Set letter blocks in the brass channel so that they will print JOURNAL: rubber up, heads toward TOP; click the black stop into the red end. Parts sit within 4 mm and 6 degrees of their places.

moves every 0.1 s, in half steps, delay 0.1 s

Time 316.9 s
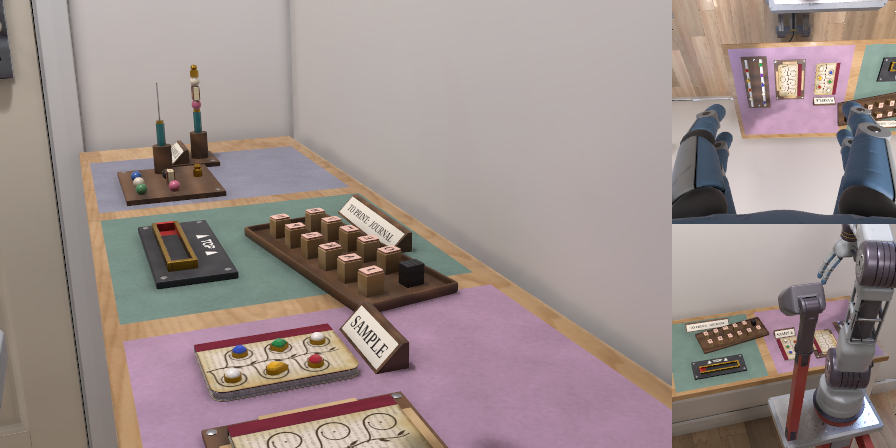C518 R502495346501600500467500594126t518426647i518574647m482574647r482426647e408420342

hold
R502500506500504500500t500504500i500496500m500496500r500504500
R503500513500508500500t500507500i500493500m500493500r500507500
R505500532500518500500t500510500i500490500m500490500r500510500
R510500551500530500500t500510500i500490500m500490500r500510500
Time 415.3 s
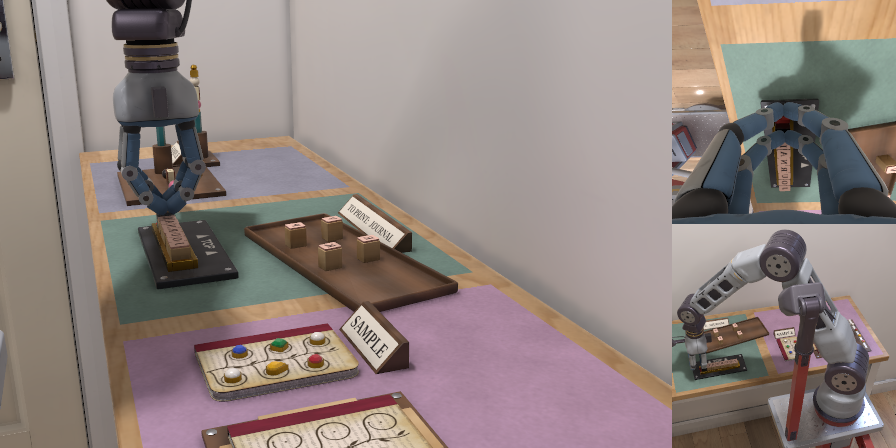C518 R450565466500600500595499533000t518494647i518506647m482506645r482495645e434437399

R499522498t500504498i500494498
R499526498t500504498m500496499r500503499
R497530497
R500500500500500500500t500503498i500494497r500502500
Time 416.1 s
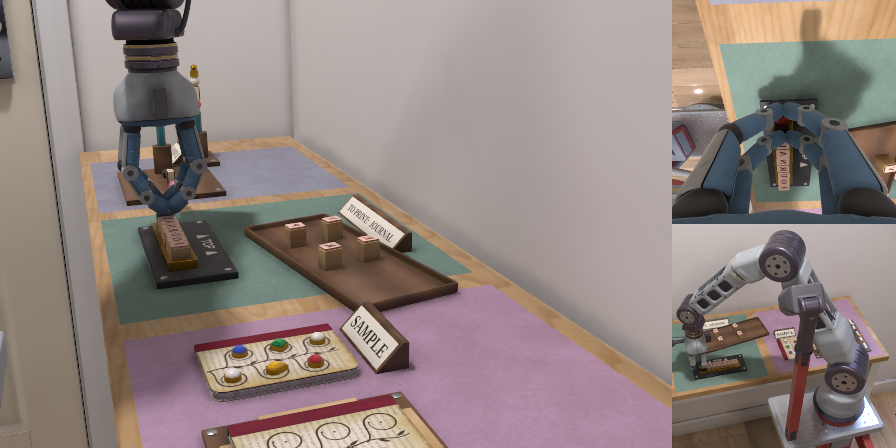C518 R450565466501600500594499533000t518493646i518506647m482508646r482495645e434437400

hold
R499504498
R499508496501500502500t500503498i500496498
R498512494501500504500
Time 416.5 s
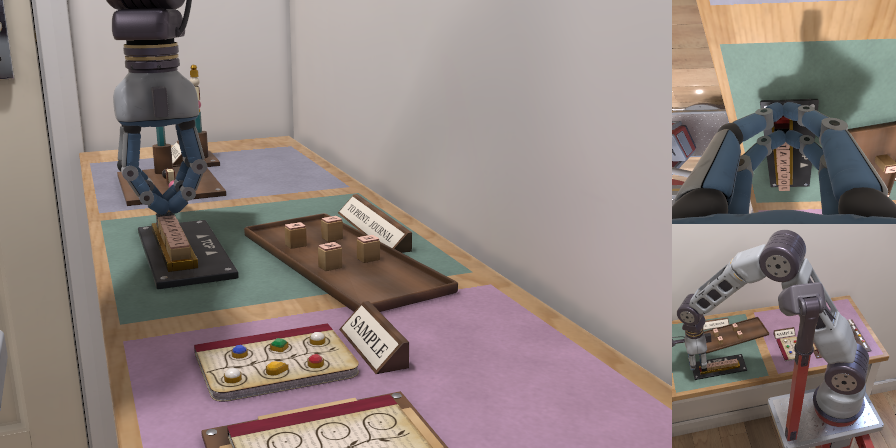C518 R450565466501600500594499533000t518493646i518506647m482508645r482495645e434437399

R499516496
R497520497
R497522497
R496526495t500503499
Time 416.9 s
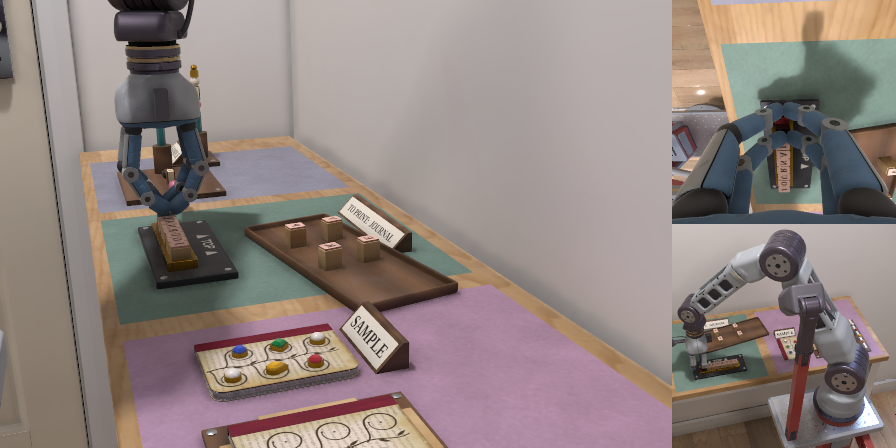C518 R450565466500600500594500533000t518493646i518506646m482510645r482496644e434437400

R496528495
R496532495
R499536496
R498540494
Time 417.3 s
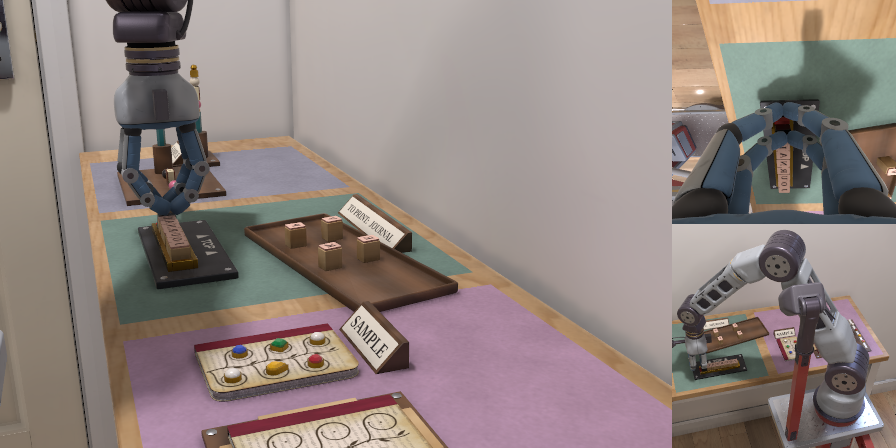C518 R450565466500600500594500533000t518493646i518506646m482510644r482497643e434437400

R496542495m500494501
R501502502500500500500
R501500502
hold
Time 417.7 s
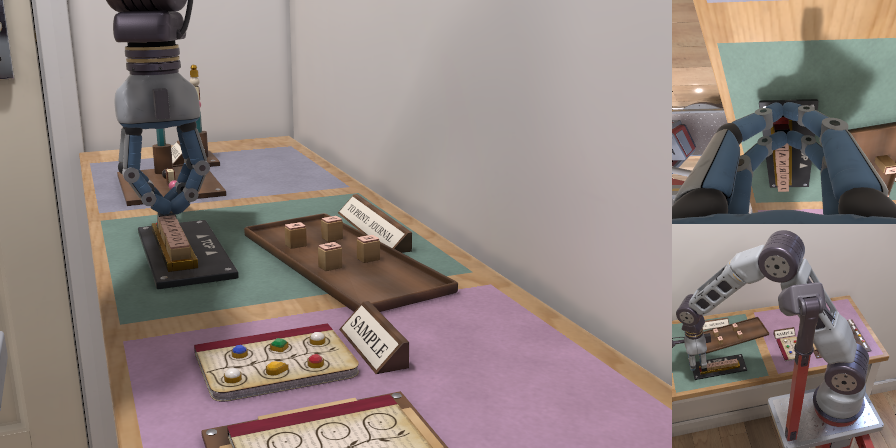C518 R450565467501600499594499533000t518493646i518506646m482508646r482496645e434438400

Rt500502499
Ri500497498
hold
hold
R499510496501500502500r500500501
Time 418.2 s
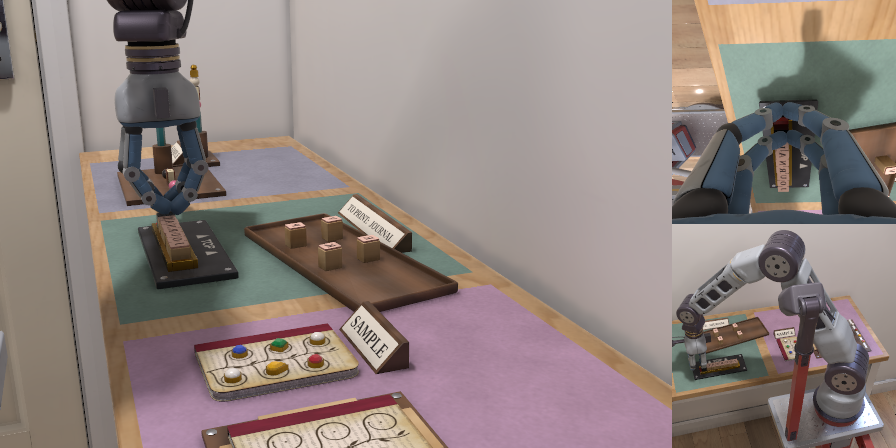C518 R450565467501600500594499533000t518493646i518506646m482509646r482497644e434437400

R498512494r500500501
R496516495m500495498r500500501
R496520495m500495498r500499500
R497522497
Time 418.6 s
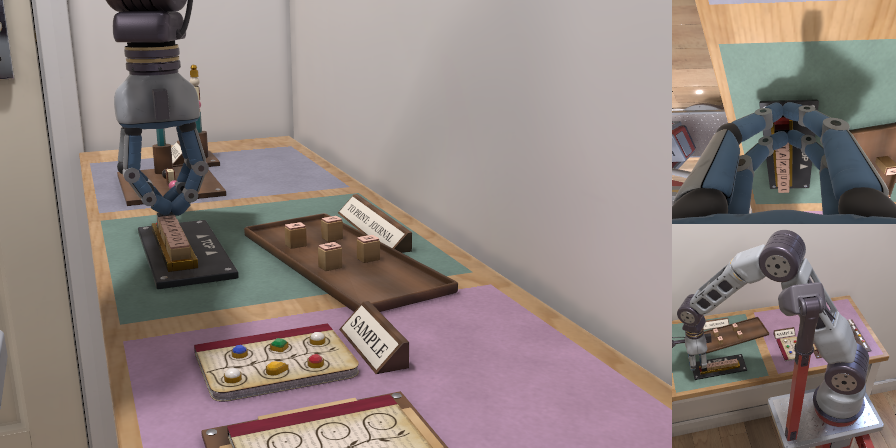C518 R450565466501600500594499533000t518493646i518506646m482511646r482498643e434437400

R499524496m500494499
R496528495r500498502
R496530495
R496534495
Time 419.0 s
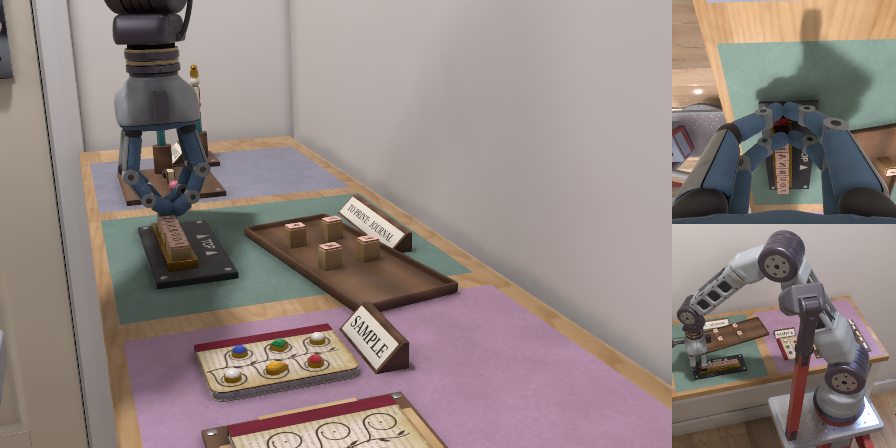C518 R450566467501600500594499533000t518493646i518506646m482511644r482498642e434438400

R498536494501502504500
R498540494r500499503
R496542495
R496542495
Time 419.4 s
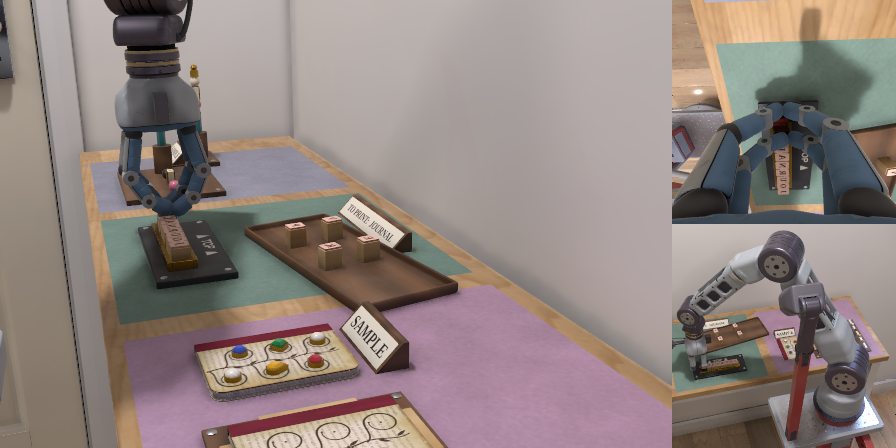C518 R450566467501600500595499533000t518493646i518506646m482511643r482498641e434438401

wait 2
R496530495
R496516495r500498504
R498500494i500496499
R498484494t500503499
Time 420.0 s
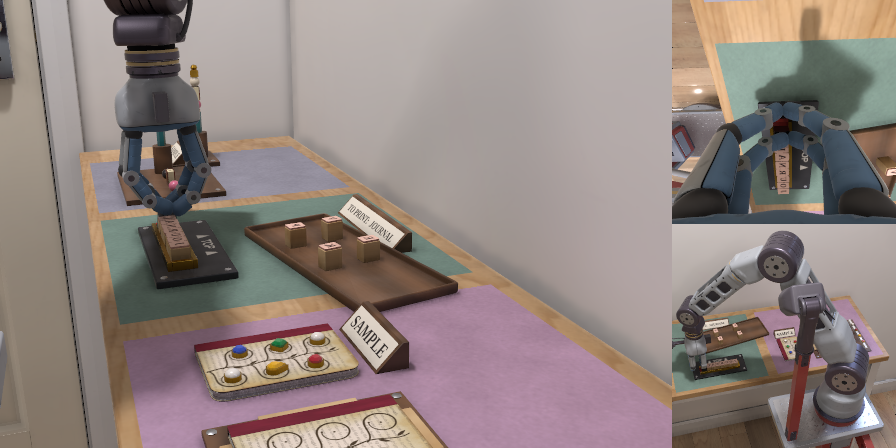C518 R450566467501600500594499533000t518493646i518506646m482511644r482499642e434438400

R498476494
R499474498
Ri500496498
R501492502
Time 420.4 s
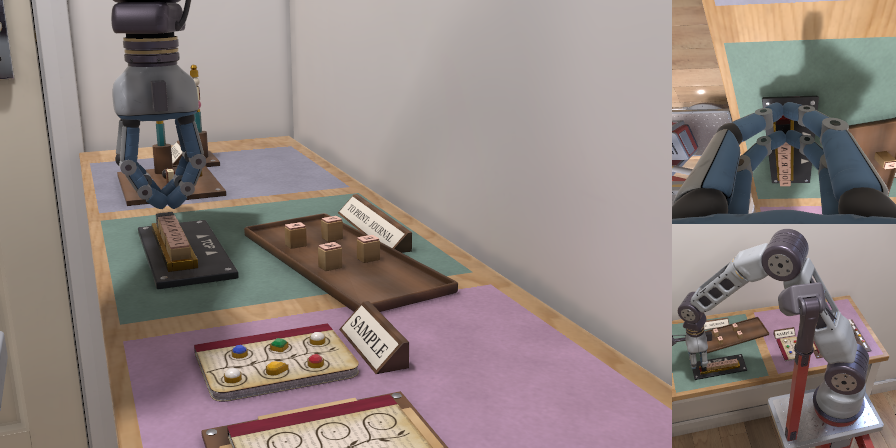C518 R450562466500600500595500532000t518493646i518506646m482508646r482495645e434436397

hold
hold
hold
R503500500500486500500t500500499i500498499m500498499r500500499
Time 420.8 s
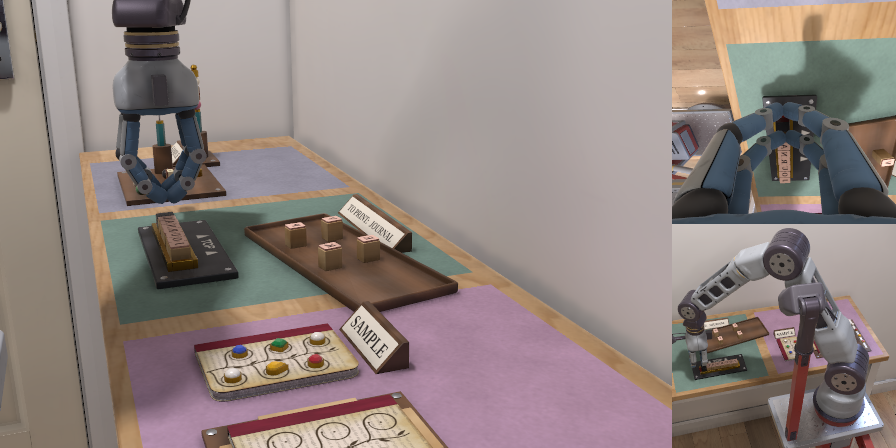C518 R450561466499600500595500532000t518493646i518506646m482508646r482495645e434436397

R504500499499466498500t500493500i500506500m500505500r500493501
R510498500499438498500t500486500i500515501m500513501r500484502
R513498500500412500500t500485501i500517501m500515501r500483502
R516498500500396500500t500491501r500488501
